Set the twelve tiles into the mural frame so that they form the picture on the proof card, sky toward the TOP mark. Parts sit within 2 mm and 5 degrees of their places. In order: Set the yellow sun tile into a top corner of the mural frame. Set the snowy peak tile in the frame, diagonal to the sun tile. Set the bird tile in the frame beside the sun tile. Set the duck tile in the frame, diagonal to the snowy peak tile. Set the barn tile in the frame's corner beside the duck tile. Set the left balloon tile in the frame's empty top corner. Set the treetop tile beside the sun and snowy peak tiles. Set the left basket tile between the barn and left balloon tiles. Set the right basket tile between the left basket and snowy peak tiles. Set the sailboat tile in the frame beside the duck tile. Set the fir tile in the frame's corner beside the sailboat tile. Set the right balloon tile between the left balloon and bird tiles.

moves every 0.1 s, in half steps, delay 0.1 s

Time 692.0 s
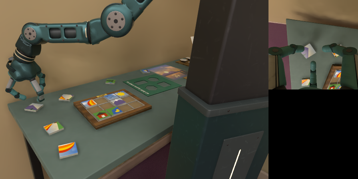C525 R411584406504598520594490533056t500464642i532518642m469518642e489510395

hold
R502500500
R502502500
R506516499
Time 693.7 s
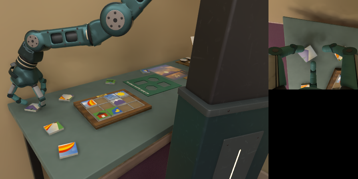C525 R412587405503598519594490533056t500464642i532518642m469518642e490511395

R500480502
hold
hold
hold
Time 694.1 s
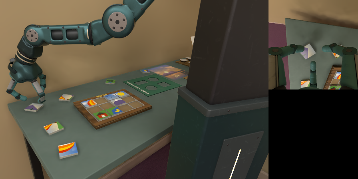C525 R412585406503598519594490533056t500464642i532518642m469518642e491512395

R500514500
R500526498
R502530498
R500522500
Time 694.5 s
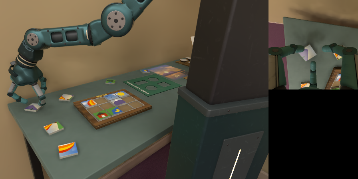C525 R412590405504598519594490533056t500464642i532518642m469518642e490511395

R500516500
R500510500
R500506500
hold
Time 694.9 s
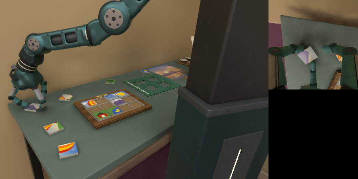C525 R412592406503598520594490533056t500464642i532518642m469518642e489510396

hold
R500486500
R500474500
R500468500
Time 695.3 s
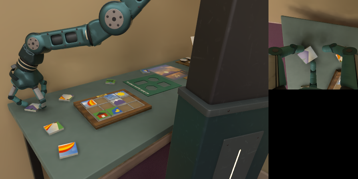C525 R412589406503598519594490533056t500464642i532518642m469518642e490511395

R502472500
R500480500
hold
hold
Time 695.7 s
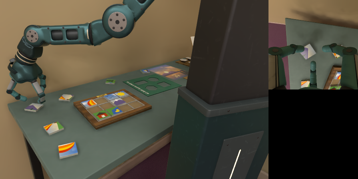C525 R412585406503598519594490533056t500464642i532518642m469518642e491512395

hold
R500514500
R502526500
R502528500
R500522500
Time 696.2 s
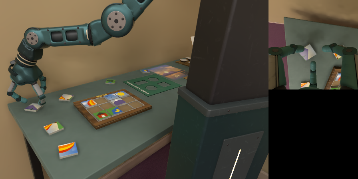C525 R412588406504598519594490533056t500464642i532518642m469518642e490511395

R498516500
R500512500500498500500
hold
hold
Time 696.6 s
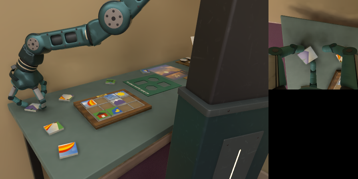C525 R412592406503598520594490534056t500464642i532518642m469518642e488510396

hold
hold
R500488500
R500474500
R500468500
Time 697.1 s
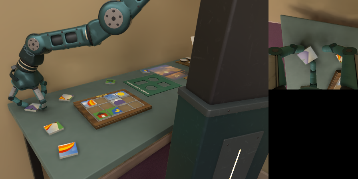C525 R412590406503598520594490534056t500464642i532518642m469518642e490511396

R502470500
R500480500
hold
hold
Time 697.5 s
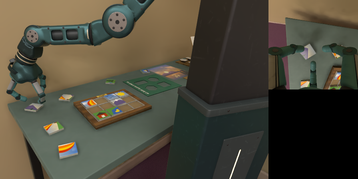C525 R412585406503598519594490534056t500464642i532518642m469518642e491512395

hold
R500514500
R502526500
R502528500
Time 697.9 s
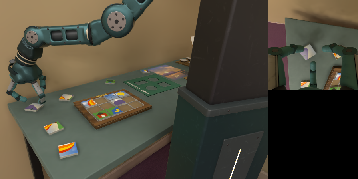C525 R412588406504598520594490534056t500464642i532518642m469518642e490511395

R500522500
R500516500
R500512500
hold
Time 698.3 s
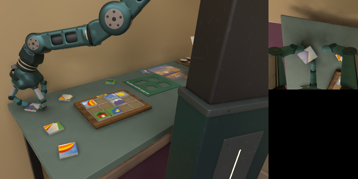C525 R412591406503598520594490534056t500464642i532518642m469518642e489510396

hold
hold
R500488500
R500474500
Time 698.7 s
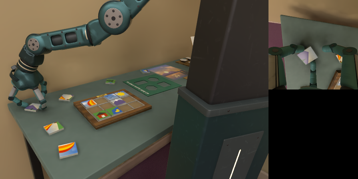C525 R412590406503598520594490534056t500464642i532518642m469518642e489510396

R500468500
R502470498
hold
R500492500
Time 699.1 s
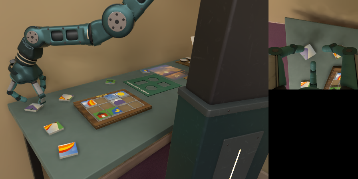C525 R412585405503598519594490534056t500464642i532518642m469518642e491512395

hold
hold
R500514500500502500500
R500526500
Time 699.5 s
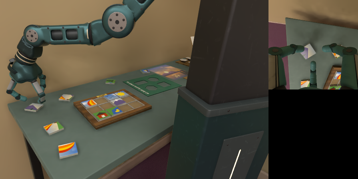C525 R412586406503598519594490534056t500464642i532518642m469518642e491512395

R500528500
R500520500
R500516500
R500512500
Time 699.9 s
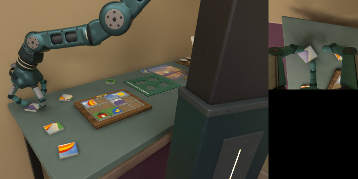C525 R412591406504598520594490533056t500464642i532518642m469518642e489510395

hold
hold
hold
R500502500t500505495i496498494m504498494
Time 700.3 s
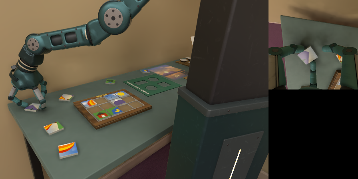C525 R412591406503598520594490533056t500464642i532518642m469518642e488510396

hold
R500502500i496498496
Rt500500501i500500501m501500500
Rt500501503i497498500m505497500
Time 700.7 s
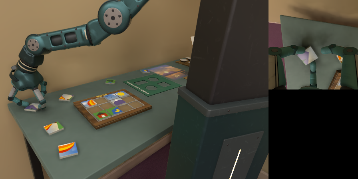C525 R412592406503598519594490533050t500467638i528516637m471517637e488509396

Rt500505501i493496498m509495498
R502494500t500507498i490495495m511494495
R502488500t500508497
R500478500t500511492i494497496m512493492
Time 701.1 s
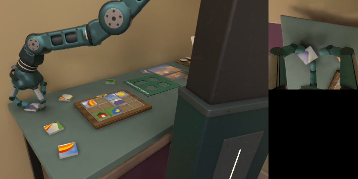C525 R412590406503598519594490533043t500466641i519511633m472516638e489510396

R502472502m512493493
R513466506500494498500
R530460513500488498500
R555456520500482498500
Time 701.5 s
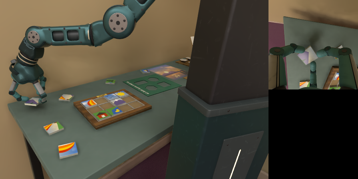C525 R415584407503598520592490537041t500466639i516509632m471517638e494514396

R575458523500476500500
R593468527498472500500
R603482528498470498500
R607494527500470498500
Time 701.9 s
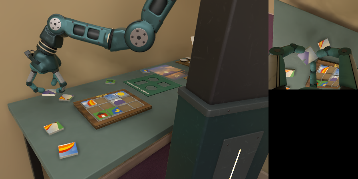C525 R435577413499598519582490556041t500466639i516509632m471517638e512524398

R607500525500470498500
R609502525500470500500
R607502525500470500500
R608502523500470498500
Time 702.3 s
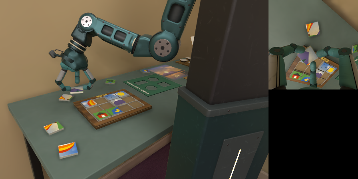C525 R457577417494598519568491572041t500466639i516509632m471517638e531529396

R608502523500472498500
R608504521500472498500
R608506519500472500500
R608514519500472498500
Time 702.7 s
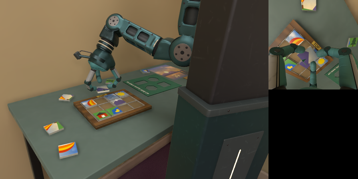C525 R480577422489598517552491585041t500466639i516509632m471517638e546531390

R605522517502474498500
R587528511500478498500
R566528508500484498500
R538518505500490498500
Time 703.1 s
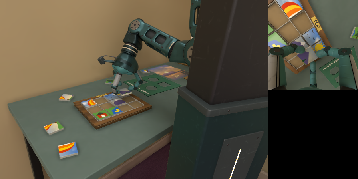C525 R496583423487598515539491592041t500466639i516509632m471517638e553530382

R514508502
hold
hold
hold
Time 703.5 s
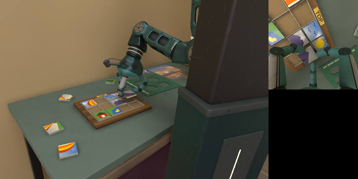C525 R497583424487598515538490592041t500466639i516509632m471517638e553529381

hold
R500512500498500500500
R498522502494500499500
R498522502
R500516502
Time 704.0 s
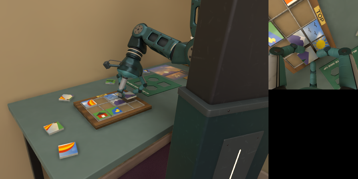C525 R496586424488598513538493592041t500466639i516509632m471517638e552530382

R500512500
R500510500
hold
hold
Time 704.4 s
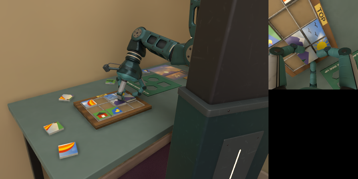C525 R496588424488598513538493592041t500466639i516509632m471517638e552530382

hold
R500496500t500505497m506496497
R502490500t500500499m501500500
R502484498t500499500i501501500m499500501
R497478495500498500500t500498503i502501500m498501503
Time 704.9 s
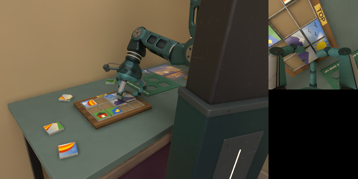C525 R497587424488598513538492592042t500466638i516509632m471517638e552530382

R477470482499492496500t500497505i503502500m497502504
R453462467499486492500t500497505i510506506m497502505
R428464449498478489500t500500501i512507509m499501502
R416470434498474487500t500501499i511506509m501500500
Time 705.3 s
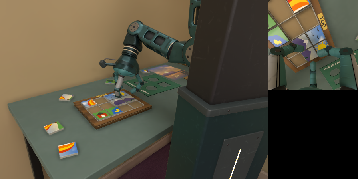C525 R490580419491599512532491594051t500462643i522513635m467519643e550530387

R410480425499472486500t500502498
R408490423499472484500i503502502
R411498419497470483500
R411500417497470485500t500499501
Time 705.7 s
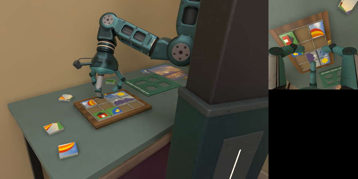C525 R472577404500599511511489599055t500464642i531518642m468518642e533530395

R413502416499472486500t500499501
R415506416499472486500
R419516417499474484500
R427528420500476486500
